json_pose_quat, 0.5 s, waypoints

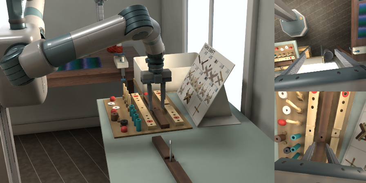R 602 -39 51, 0 0 -100, 100 1 0, 44. L 424 541 345, 0 0 -100, 0 100 0, 128. Base. Camera 267 -1494 673, 16 93 -34, 98 -18 -4
{"right": {"position": [0.602, -0.039, 0.051], "rotation": [0.001, -0.703, -0.711, 0.000], "gripper": 0.044}, "left": {"position": [0.424, 0.541, 0.345], "rotation": [0.001, 0.001, -1.000, 0.001], "gripper": 0.128}, "base": [0.000, 0.000, 0.000]}

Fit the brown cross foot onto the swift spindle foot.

{"right": {"position": [0.603, -0.039, 0.024]}, "left": {"rotation": [0.000, 0.001, -1.000, 0.000]}}
